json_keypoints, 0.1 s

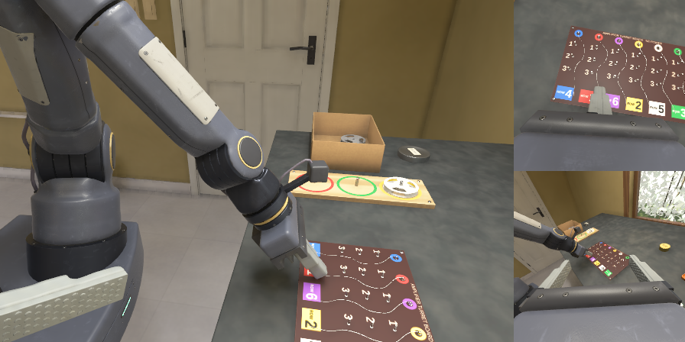R 366 -192 246, 57 76 -30, 77 -63 -13, 110. L 481 101 35, 58 1 -81, 3 -100 0, 0. Camera 423 -282 407, -9 88 -47, 100 10 0
{"right": {"points": [297.5, -283.5, 282.7, 315.8, -151.2, 254.5, 416.0, -232.4, 238.2]}, "left": {"points": [411.3, 99.2, 132.2, 481.3, 90.7, 34.6, 480.7, 110.7, 34.5]}}

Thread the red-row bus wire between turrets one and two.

{"right": {"points": [297.4, -283.5, 282.7, 315.8, -151.2, 254.4, 416.0, -232.5, 238.3]}, "left": {"points": [414.7, 102.1, 147.4, 484.4, 93.8, 49.5, 483.9, 114.0, 49.6]}}
